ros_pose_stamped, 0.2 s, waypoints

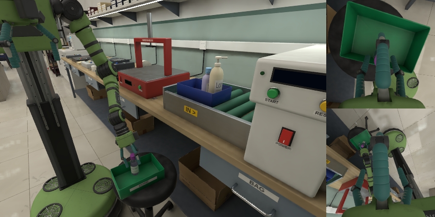R 477 10 1142, 0 0 -100, 0 -100 0, 102. L 440 268 641, 49 6 -87, 53 -81 25, 66. Camera 1021 15 1205, -73 54 -42, 61 79 -3
right_pose: {position: {x: 0.4770, y: 0.0099, z: 1.1419}, orientation: {x: -1.000, y: 0.000, z: 0.000, w: 0.000}}
right_gripper: {position: 0.1019}
left_pose: {position: {x: 0.4403, y: 0.2678, z: 0.6409}, orientation: {x: 0.917, y: 0.306, z: 0.252, w: 0.053}}
left_gripper: {position: 0.0656}

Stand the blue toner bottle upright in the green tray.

right_pose: {position: {x: 0.4766, y: 0.0101, z: 1.1421}, orientation: {x: -1.000, y: 0.000, z: 0.000, w: 0.000}}
right_gripper: {position: 0.1020}
left_pose: {position: {x: 0.3993, y: 0.2723, z: 0.7383}, orientation: {x: 0.916, y: 0.306, z: 0.254, w: 0.050}}
left_gripper: {position: 0.0796}
